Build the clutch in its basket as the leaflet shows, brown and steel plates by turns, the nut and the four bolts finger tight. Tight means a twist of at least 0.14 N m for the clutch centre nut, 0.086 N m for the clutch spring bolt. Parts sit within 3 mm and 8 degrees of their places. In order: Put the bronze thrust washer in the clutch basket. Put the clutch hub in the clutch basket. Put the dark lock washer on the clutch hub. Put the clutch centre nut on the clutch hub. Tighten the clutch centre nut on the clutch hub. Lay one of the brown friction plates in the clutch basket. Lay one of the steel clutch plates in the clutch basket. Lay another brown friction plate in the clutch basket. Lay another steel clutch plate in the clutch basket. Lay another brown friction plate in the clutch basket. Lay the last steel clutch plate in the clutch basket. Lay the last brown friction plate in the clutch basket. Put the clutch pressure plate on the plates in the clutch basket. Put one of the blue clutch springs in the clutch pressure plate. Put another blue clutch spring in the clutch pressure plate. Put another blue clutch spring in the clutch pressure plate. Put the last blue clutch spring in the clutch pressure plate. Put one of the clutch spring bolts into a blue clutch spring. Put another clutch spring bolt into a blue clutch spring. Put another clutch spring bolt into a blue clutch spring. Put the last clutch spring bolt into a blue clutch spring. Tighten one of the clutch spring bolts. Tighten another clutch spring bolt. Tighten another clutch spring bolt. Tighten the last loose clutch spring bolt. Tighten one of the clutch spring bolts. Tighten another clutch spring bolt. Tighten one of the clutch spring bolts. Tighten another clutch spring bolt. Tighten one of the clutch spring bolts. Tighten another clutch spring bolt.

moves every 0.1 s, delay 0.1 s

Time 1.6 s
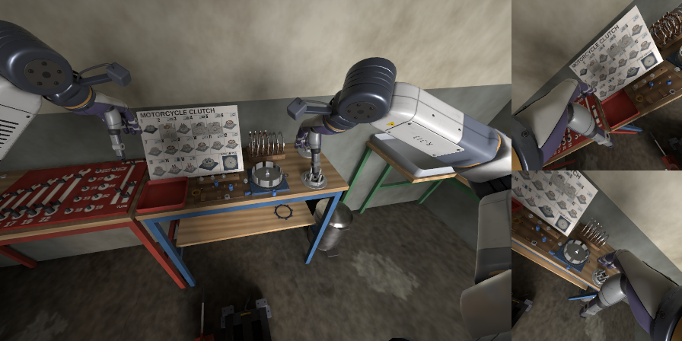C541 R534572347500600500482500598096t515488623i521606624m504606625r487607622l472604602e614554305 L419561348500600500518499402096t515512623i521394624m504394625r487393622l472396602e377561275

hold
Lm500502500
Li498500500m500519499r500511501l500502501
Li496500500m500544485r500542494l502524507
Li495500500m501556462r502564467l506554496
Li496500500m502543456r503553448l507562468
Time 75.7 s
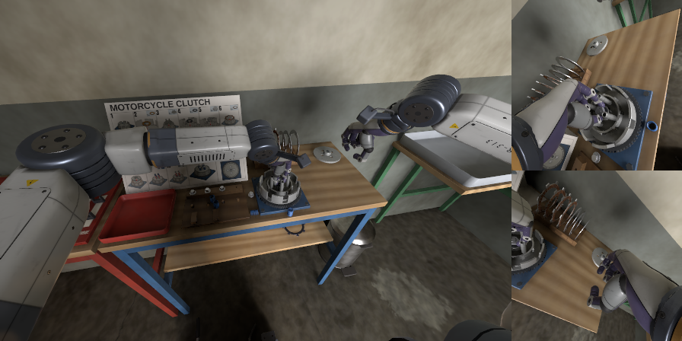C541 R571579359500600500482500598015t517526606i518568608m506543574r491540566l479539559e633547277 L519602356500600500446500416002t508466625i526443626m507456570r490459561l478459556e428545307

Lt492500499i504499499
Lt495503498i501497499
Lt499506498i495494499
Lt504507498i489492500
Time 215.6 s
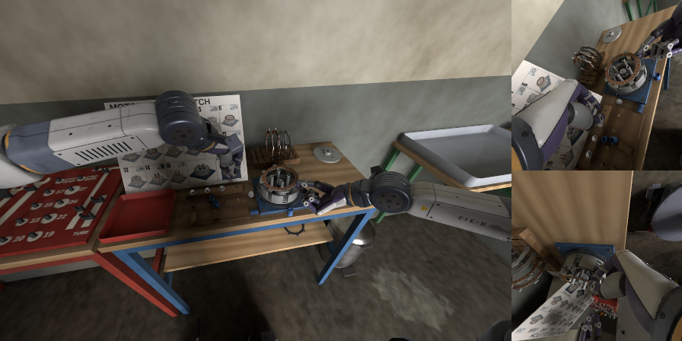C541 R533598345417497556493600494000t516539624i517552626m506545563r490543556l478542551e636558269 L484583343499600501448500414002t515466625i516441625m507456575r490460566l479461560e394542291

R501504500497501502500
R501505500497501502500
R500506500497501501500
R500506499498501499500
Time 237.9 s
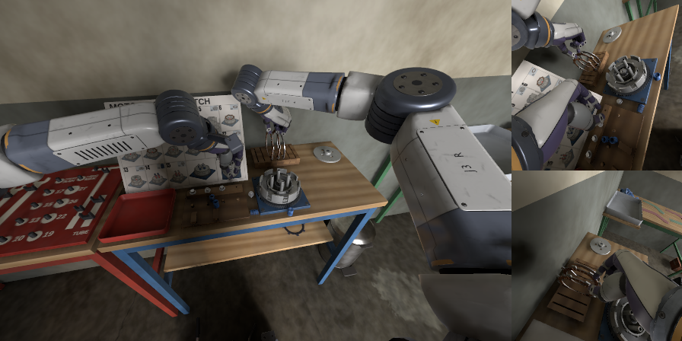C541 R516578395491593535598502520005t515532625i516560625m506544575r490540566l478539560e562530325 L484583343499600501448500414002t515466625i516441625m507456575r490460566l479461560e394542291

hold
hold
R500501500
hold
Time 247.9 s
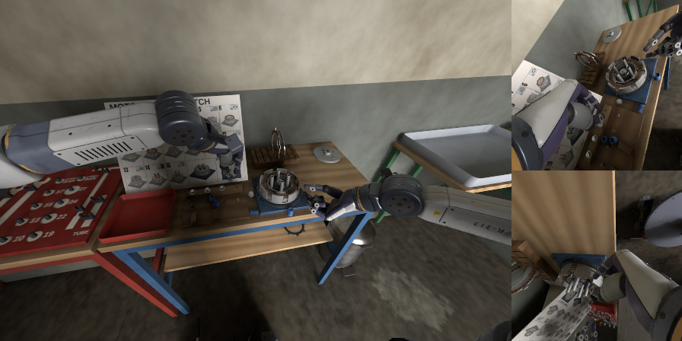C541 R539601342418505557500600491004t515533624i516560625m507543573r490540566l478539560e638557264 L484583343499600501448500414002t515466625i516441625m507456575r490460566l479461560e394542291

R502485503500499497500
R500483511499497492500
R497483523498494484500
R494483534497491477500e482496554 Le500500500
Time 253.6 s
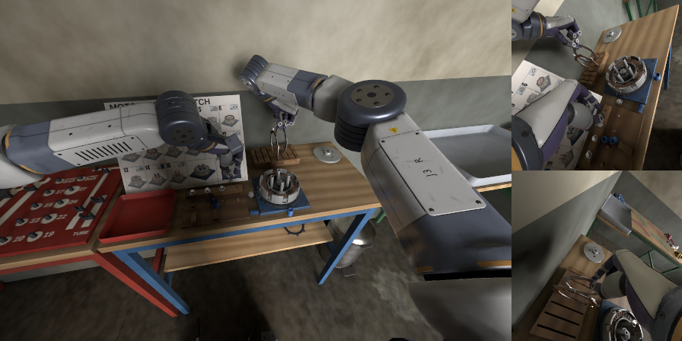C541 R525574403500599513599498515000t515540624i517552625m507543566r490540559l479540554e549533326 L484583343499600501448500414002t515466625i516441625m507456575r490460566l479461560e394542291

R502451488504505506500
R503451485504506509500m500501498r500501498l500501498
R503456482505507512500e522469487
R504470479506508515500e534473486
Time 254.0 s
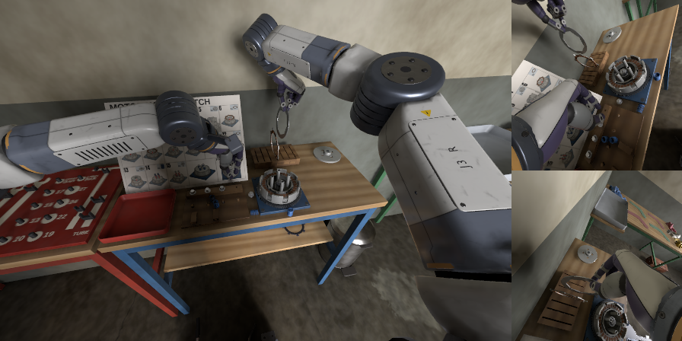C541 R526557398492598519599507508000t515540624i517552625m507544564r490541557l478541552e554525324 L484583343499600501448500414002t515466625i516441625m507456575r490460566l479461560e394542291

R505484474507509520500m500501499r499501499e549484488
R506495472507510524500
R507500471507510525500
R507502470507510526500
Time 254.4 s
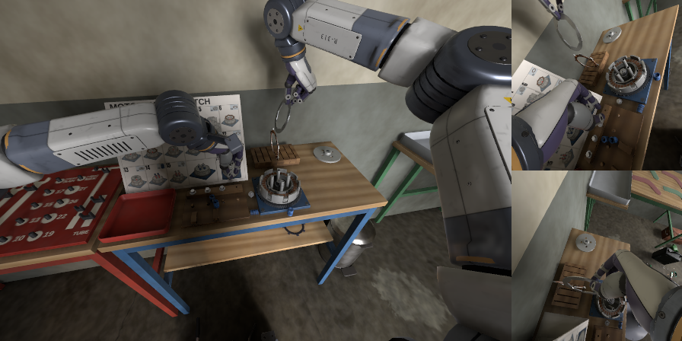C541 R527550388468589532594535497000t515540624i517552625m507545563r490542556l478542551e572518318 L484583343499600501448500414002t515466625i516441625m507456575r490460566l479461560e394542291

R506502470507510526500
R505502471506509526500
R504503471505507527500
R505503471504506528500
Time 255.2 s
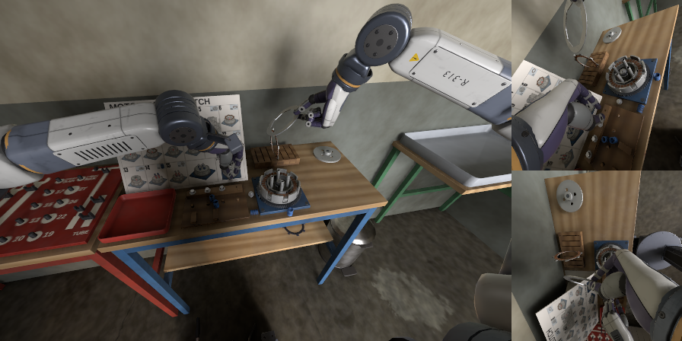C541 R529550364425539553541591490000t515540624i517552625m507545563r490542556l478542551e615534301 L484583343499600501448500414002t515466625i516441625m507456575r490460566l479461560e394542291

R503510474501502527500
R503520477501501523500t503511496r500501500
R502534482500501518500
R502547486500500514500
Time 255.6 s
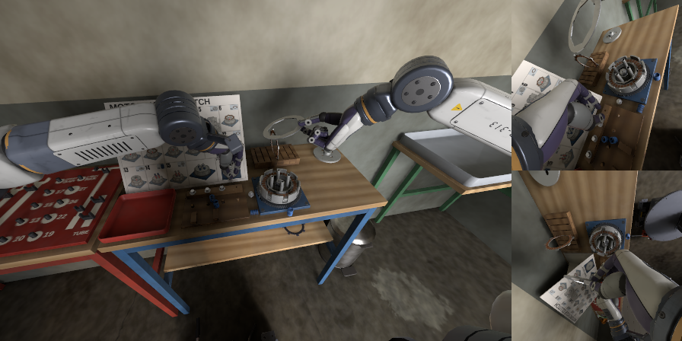C541 R530558353418509557504599490000t515540624i517552625m507545563r490543556l478542551e631548282 L484583343499600501448500414002t515466625i516441625m507456575r490460566l479461560e394542291

R501555488499499511500
R502557489499499509500
R502556490499499508500
R501549492499500506500
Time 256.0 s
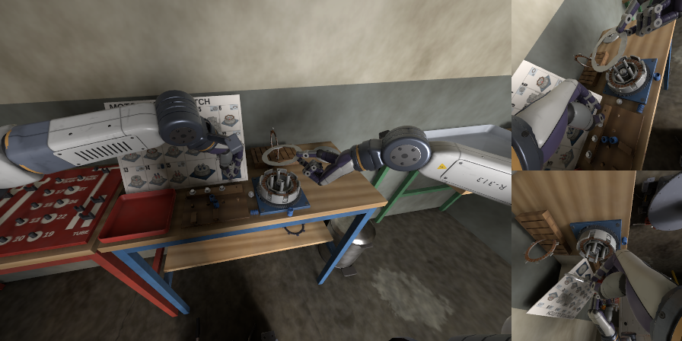C541 R531577349417499556491599489000t515540624i517552625m507545563r490543556l478542551e635554274 L484583343499600501448500414002t515466625i516441625m507456575r490460566l479461560e394542291

R501539494499500504500
R500527497
R500517499
R500509500
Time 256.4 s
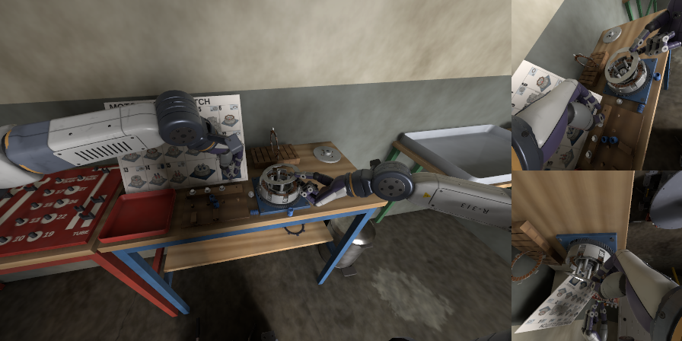C541 R531593347418495556486598488000t515540624i517552625m507545563r490543556l478542551e636557271 L484583343499600501448500414002t515466625i516441625m507456575r490460566l479461560e394542291

hold
hold
hold
hold
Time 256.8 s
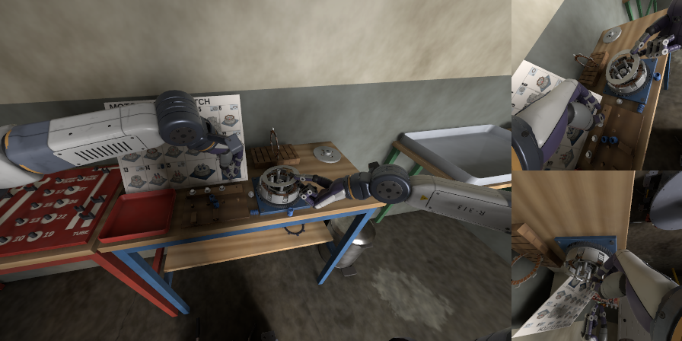C541 R531594347418495556486598488000t515540624i517552625m507545563r490543556l478542551e636557271 L484583343499600501448500414002t515466625i516441625m507456575r490460566l479461560e394542291

hold
R500502500
R500504500501500501500
R500507500502500502500
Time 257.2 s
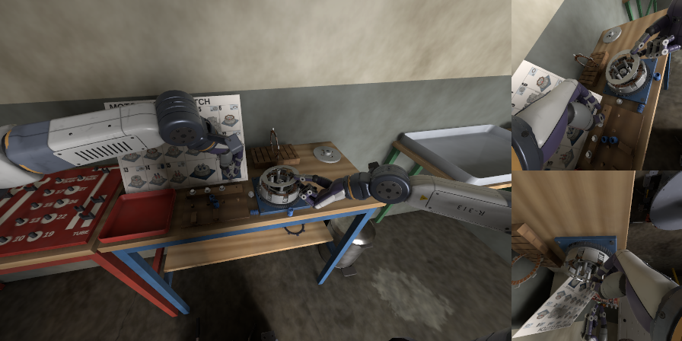C541 R531594347418495556486598488000t515540624i517552625m507545563r490543556l478542551e636557271 L484583343499600501448500414002t515466625i516441625m507456575r490460566l479461560e394542291

R500509501502500502500
R500510501502500502500
R499510500502500502500
R499508500
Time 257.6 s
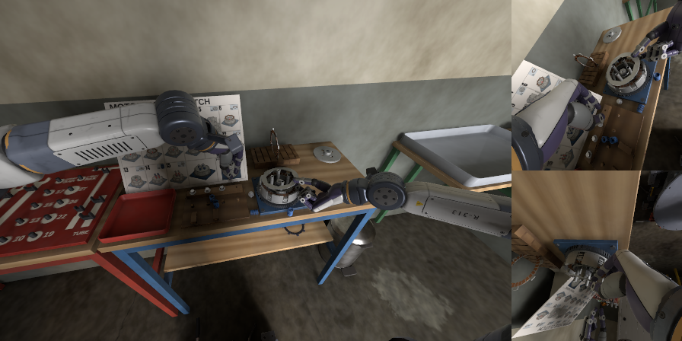C541 R531598347418491556483598491000t515539624i517552625m507545563r490543556l478542551e636558272 L484583343499600501448500414002t515466625i516441625m507456575r490460566l479461560e394542291

R500505500501500501500
hold
R500501500
hold
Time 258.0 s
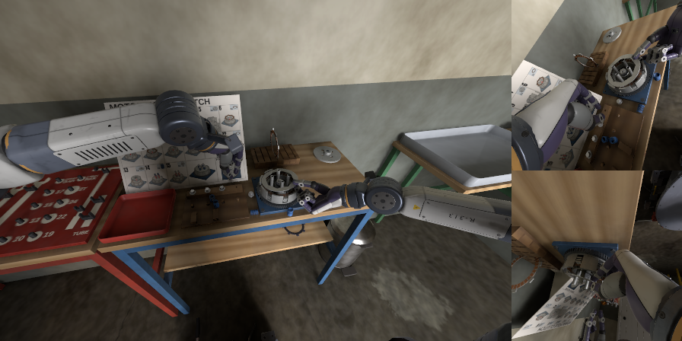C541 R531599347418490556482598492000t515539624i517552625m507545563r490543556l478542551e635559272 L484583343499600501448500414002t515466625i516441625m507456575r490460566l479461560e394542291

hold
Rt503513495i501490496
hold
hold
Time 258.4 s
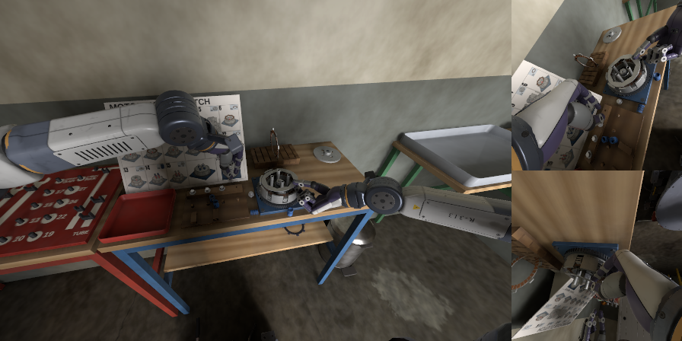C541 R531600347418490556482598492000t515539624i517552625m507545563r490543556l478542551e635559272 L484583343499600501448500414002t515466625i516441625m507456575r490460566l479461560e394542291

R499501500501502499500
R499503500
R499504500501502499500
R500504499
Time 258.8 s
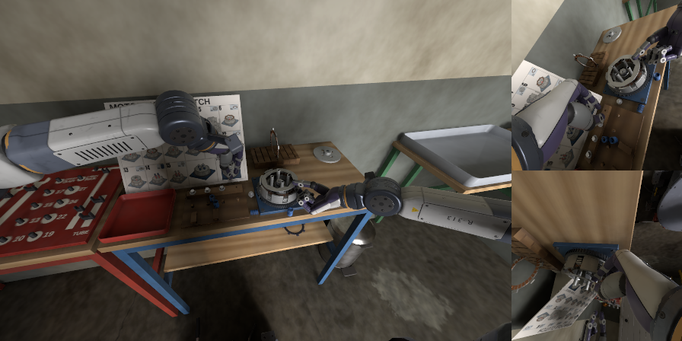C541 R531600348419490558483598494000t515539624i517551625m507545563r490543556l478542551e635559273 L484583343499600501448500414002t515466625i516441625m507456575r490460566l479461560e394542291

R501503499
hold
R501502499
R501502499
hold
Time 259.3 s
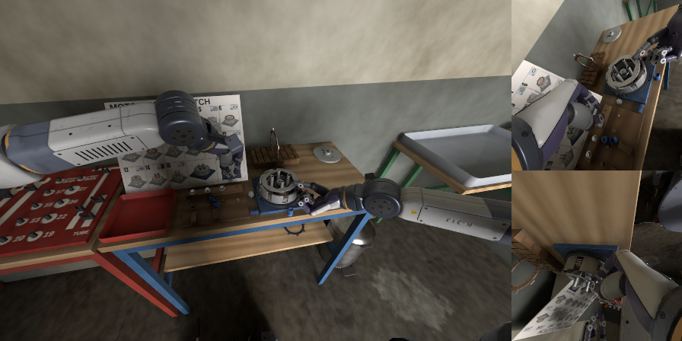C541 R531601347419490558484598494000t515539624i517551625m507545563r490543556l478542551e635559272 L484583343499600501448500414002t515466625i516441625m507456575r490460566l479461560e394542291

hold
hold
Ri501492497
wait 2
Rt500496500i500499500l501500500
Rt501498499i500499500
Rt502498499
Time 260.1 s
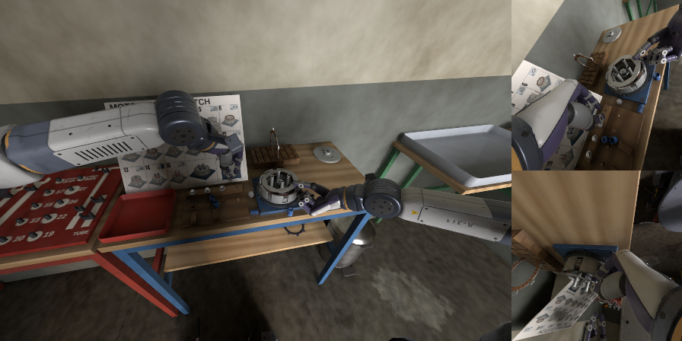C541 R531601347419490558484598494000t515536624i517551625m507545563r490543556l478542551e635559272 L484583343499600501448500414002t515466625i516441625m507456575r490460566l479461560e394542291

Rt503498499
Rt502496499i500501500
Rt502494500
Rt500491501i500501500
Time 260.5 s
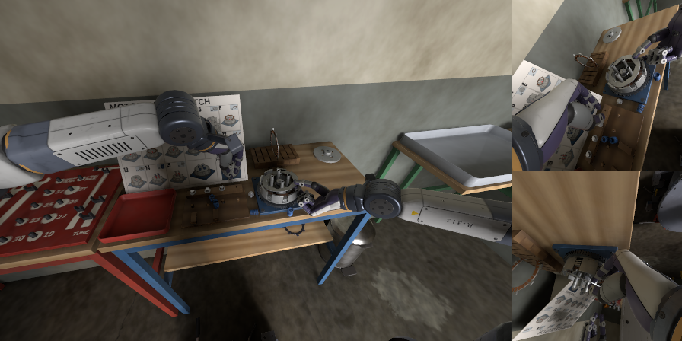C541 R531601347419490558484598494000t517532623i517550625m507545563r490543556l479542551e635559272 L484583343499600501448500414002t515466625i516441625m507456575r490460566l479461560e394542291

Rt498494501
Rt497498500
Rt497501500
hold
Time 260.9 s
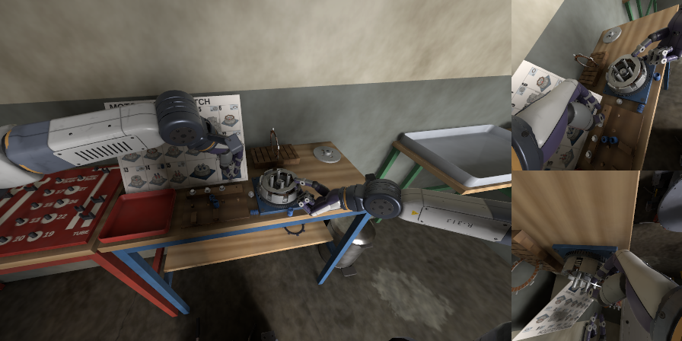C541 R531601347419490558484598494006t516526624i517549624m507545563r490543556l479542551e635559272 L484583343499600501448500414002t515466625i516441625m507456575r490460566l479461560e394542291

hold
R501500499
R503500498
R504500497
R505500497
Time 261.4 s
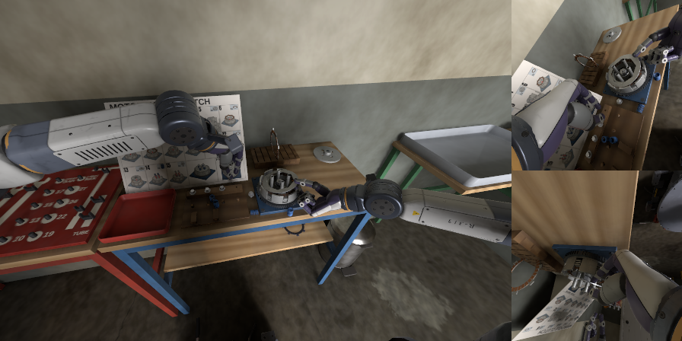C541 R532601347419490558484598494006t514527624i517551625m507545563r490543556l479542551e636559271 L484583343499600501448500414002t515466625i516441625m507456575r490460566l479461560e394542291

R505499497
R505499497
R505499496
R505500497
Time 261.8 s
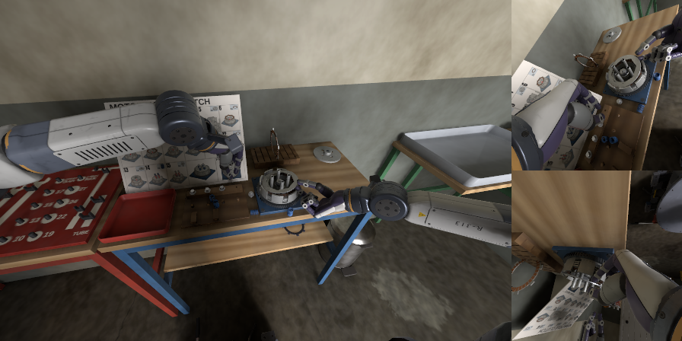C541 R534601345419490558484598494006t514527624i517551625m507545563r490543556l479542551e637558268 L484583343499600501448500414002t515466625i516441625m507456575r490460566l479461560e394542291

R505500497
R504500497
R504500496
R505500497t500499500
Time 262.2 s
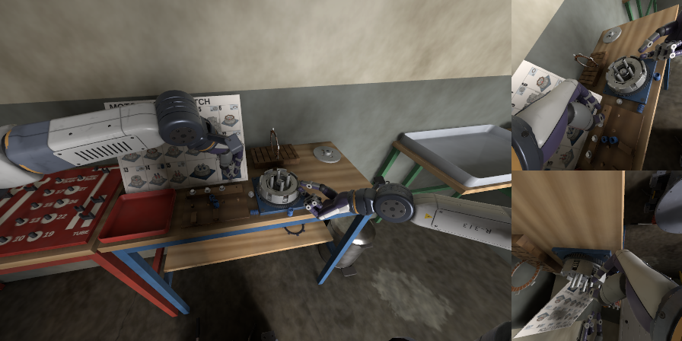C541 R536601344419490558484598494006t514527624i517551625m507545563r490543556l479542551e637558265 L484583343499600501448500414002t515466625i516441625m507456575r490460566l479461560e394542291

R505499497
R504499497
R503500497
hold
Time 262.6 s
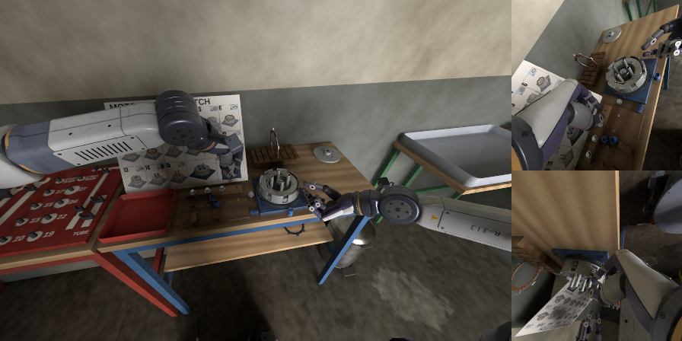C541 R538600343419490558484598494007t514526624i517551625m507545563r490543556l479542551e638557263 L484583343499600501448500414002t515466625i516441625m507456575r490460566l479461560e394542291

hold
hold
L512503502
L526507504
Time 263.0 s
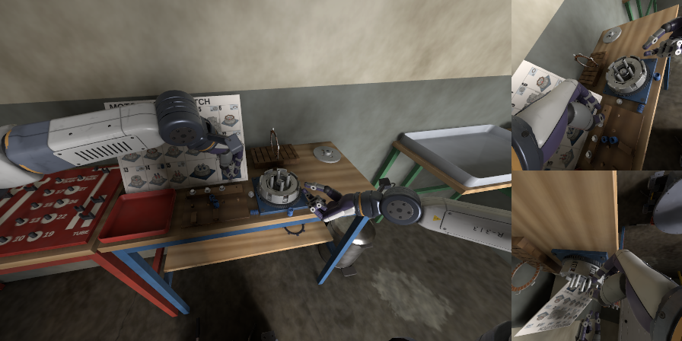C541 R538601342419490558484598494007t514526624i517551625m507545563r490543556l479542551e638557262 L484583343499600501448500414002t515466625i516441625m507456575r490460566l479461560e394542291

L542511506499499500500
L553513507
L559515508500499499500e553503525
L559515508500498499500e554503521
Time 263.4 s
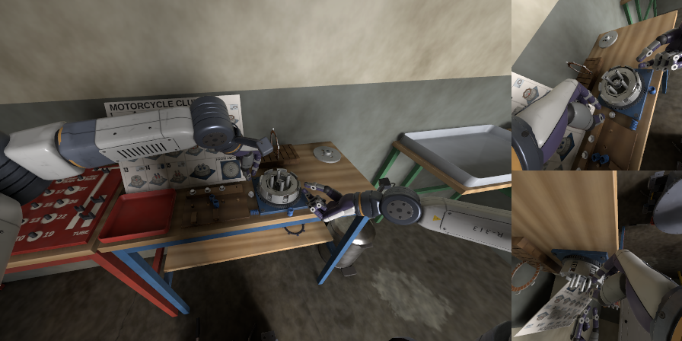C541 R538601342419490558484598494007t514526624i517551625m507545563r490543556l479542551e638557262 L503588346499600499449499414002t515466625i516441625m507456575r490460566l479461560e413543302

L554515507e551503516
L548514506e547506512
L537514505501499500500
L525514504
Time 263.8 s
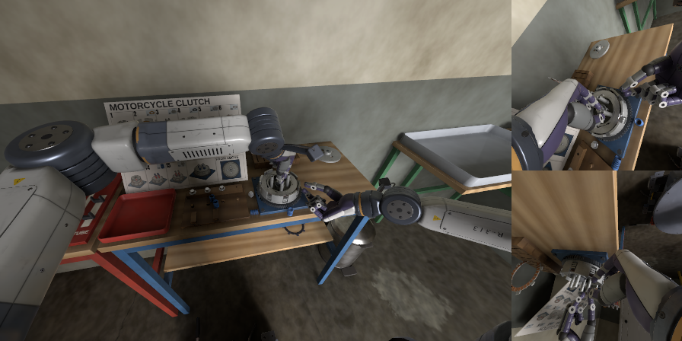C541 R538601342419490558484598494007t514526624i517551625m507545563r490543556l479542551e638557262 L524594349500600499450499413002t515466625i516441625m507456575r490460566l479461560e432545307

L514514502
L505512501
L501510500500500499500
L500507500
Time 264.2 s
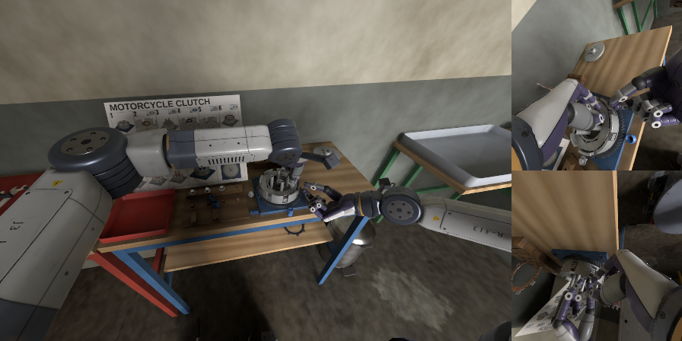C541 R538601342419490558484598494007t514526624i517551625m507545563r490543556l479542551e638557263 L530599350500600500451500413002t515466625i516441625m507456575r490460566l479461560e436548308

L500504500
hold
hold
hold
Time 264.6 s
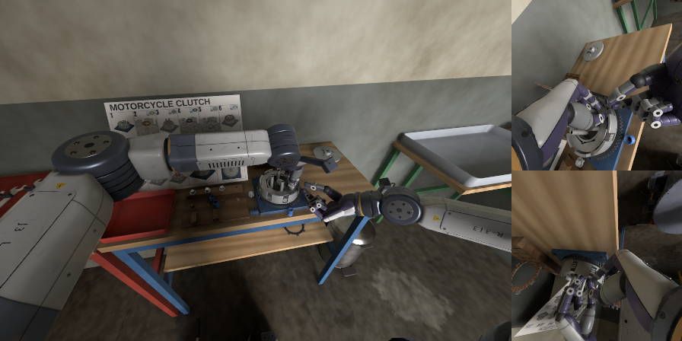C541 R538601342419490558484598494007t514526624i517551625m507545563r490543556l479542551e638557263 L530601350500600500451500413002t515466625i516441625m507456575r490460566l479461560e436549308

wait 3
L500501500
hold
hold
Lt501500499i500499500
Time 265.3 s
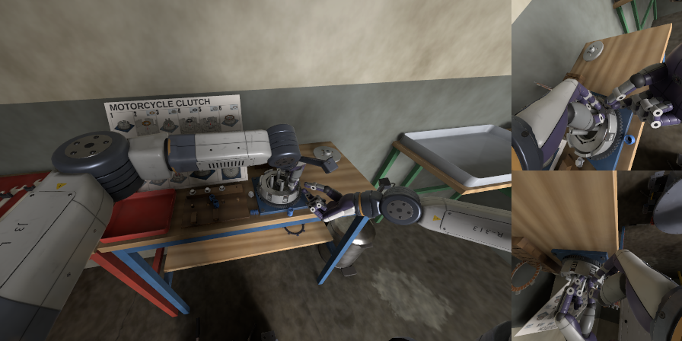C541 R538601342419490558484598494007t514526624i517551625m507545563r490543556l479542551e638557263 L530601350500600500451500413002t515466625i516441625m507456575r490460566l479461560e436549308

hold
L501501500
L502501499
Lt500500501
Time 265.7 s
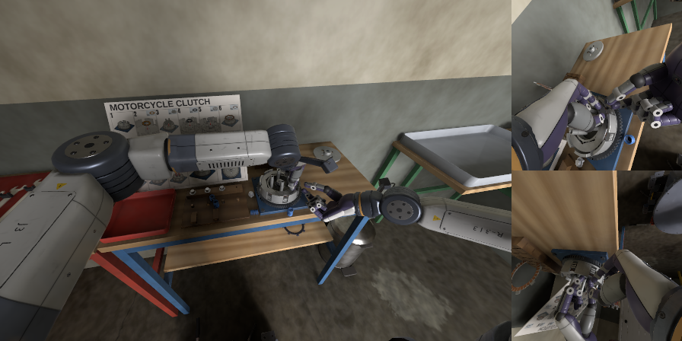C541 R538601342419490558484598494007t514526624i517551625m507545563r490543556l479542551e638557263 L530601350501600500451500413002t516465624i516441625m507456575r490460566l479461560e436549308

L502501499500500501500
L502501499
hold
hold
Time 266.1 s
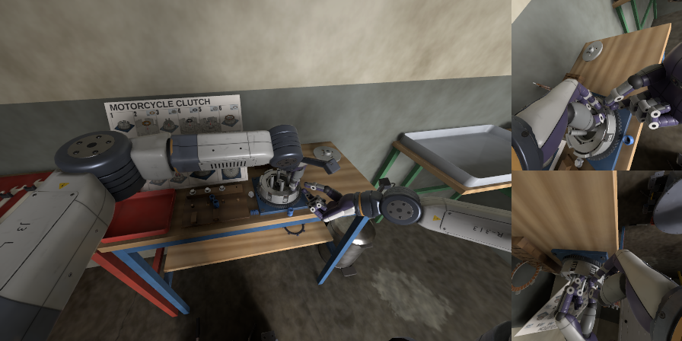C541 R538601342419490558484598494007t514526624i517551625m507545563r490543556l479542551e638557263 L531601349500600500451500413002t515465625i516441625m507456575r490460566l479461560e437549308

Lt500501500
hold
hold
L500497500i499499501
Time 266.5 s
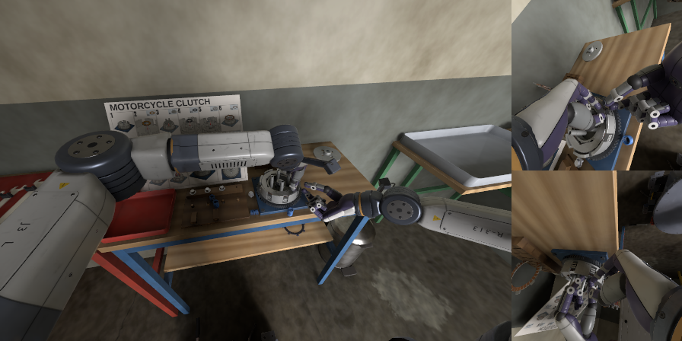C541 R538601342419490558484598494007t514526624i517551625m507545563r490543556l479542551e638557263 L531601349500600500451500413002t515465624i516441625m507456575r490460566l479461560e437549308

L500492500
L499487500i499499500
L497483500i500501499
L489482499
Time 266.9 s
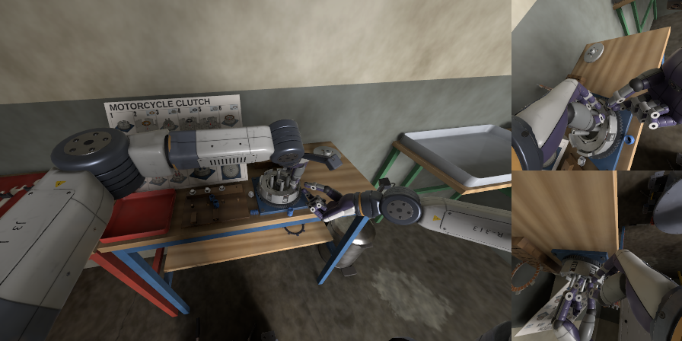C541 R538601342419490558484598494007t514526624i517551625m507545563r490543556l479542551e638557263 L530596349500600500451500413003t515466624i516440626m507456575r490460566l479461560e437547308

L480484497
L466486495
L455487494501501500500e456492490
L446487494e447493485
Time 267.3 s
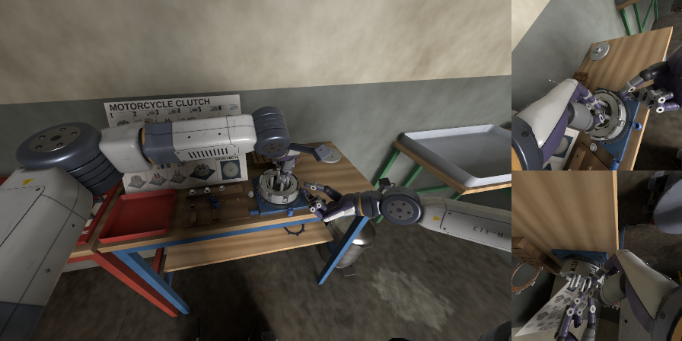C541 R538601342419490558484598494007t514526624i517551625m507545563r490543556l479542551e638557262 L520591348500600500451500413002t515466624i516441625m507456575r490460566l479461560e429545307

L442488493500502500500e446496481
L441489493e446499477
L443490493499501500500e449500474
L453491494499501500500e459500476
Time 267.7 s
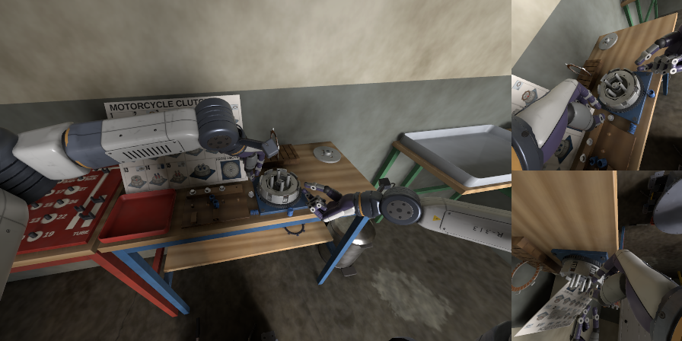C541 R538601342419490558484598494007t514526624i517551625m507545563r490543556l479542551e638557262 L493585344500600501449501414002t515466624i516441625m507456575r490460566l479461560e401543296

L467493495
R501500500 L483497498
L495499500
hold
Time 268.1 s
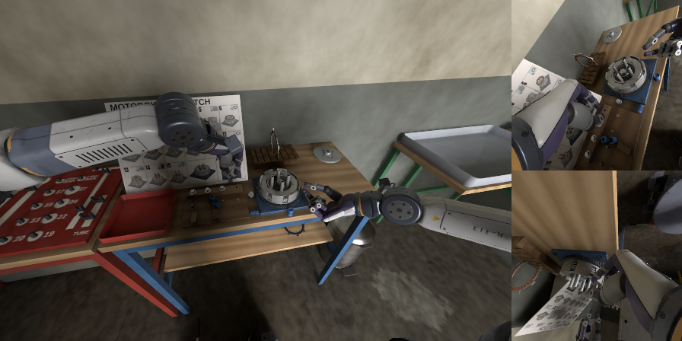C541 R538601342419490558484598494007t514526624i517551625m507545563r490543556l479542551e638557263 L484583343500600500449501414002t515466624i516441625m507456575r490460566l479461560e394543291

hold
hold
L512500502500501500500
L526500504
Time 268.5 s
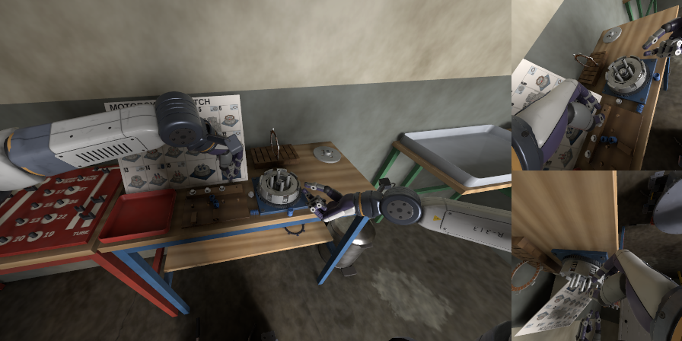C541 R538601342419490558484598494007t514526624i517551625m507545563r490543556l479542551e638557262 L484583343500600500449500414002t515466624i516441625m507456575r490460566l479461560e394543291

L541500505500501500500
L550500506500501500500e542493522
L555500507500502500500
L554501507501502500500
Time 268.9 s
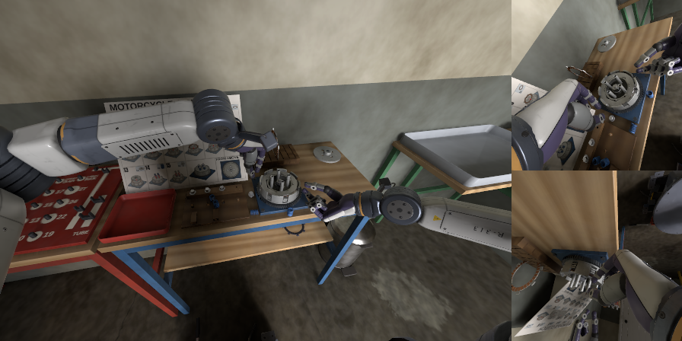C541 R538600342419490558484598494007t514526624i517551625m507545563r490543556l479542551e638557262 L502583345500600500447500415002t515466624i516441625m507456575r490460566l479461560e406542298

L550508506501502500500
L546516505
L539525505500501499500
L530529504e526511506
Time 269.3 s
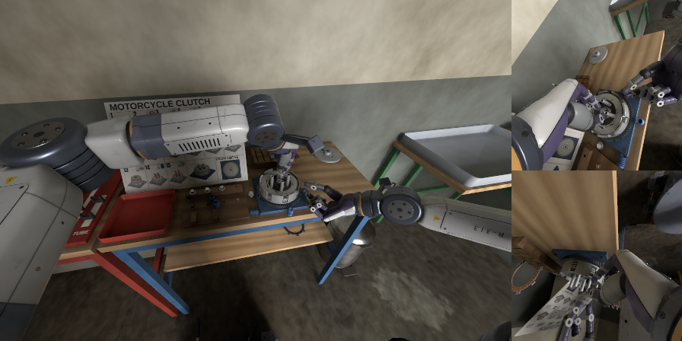C541 R538600342419490558484598494007t514526624i517551625m507545563r490543556l479542551e638557262 L522587348500600500445500417002t515466624i516441625m507456575r490460566l479461560e426543306

L518526503e517511504
L508517501e507509502
L502513500
L500512500
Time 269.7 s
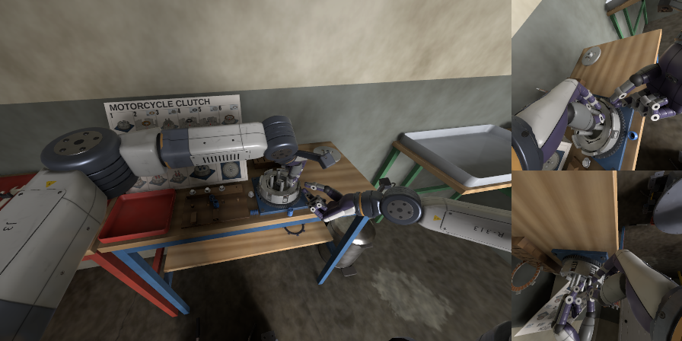C541 R538601342419490558484598494007t514526624i517551625m507545563r490543556l479542551e638557262 L529597349500600500444500417002t515466624i516441625m507456575r490460566l479461560e434547308

L500509500
L500506500
hold
hold
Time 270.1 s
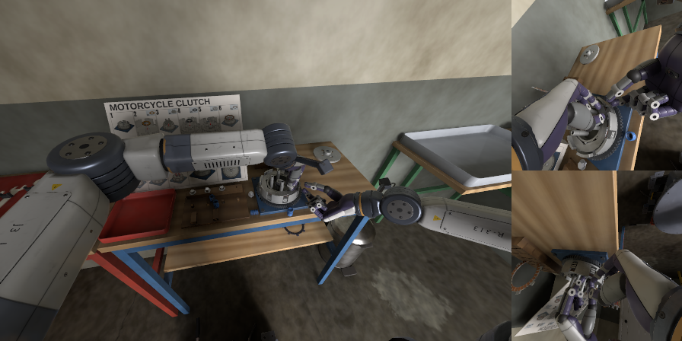C541 R538601342419490558484598494007t514526624i517551625m507545563r490543556l479542551e638557262 L529600349501600500444501417002t515466624i516441625m507456575r490460566l479461560e434550308

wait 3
L500501500
L500501500500500501500
hold
hold
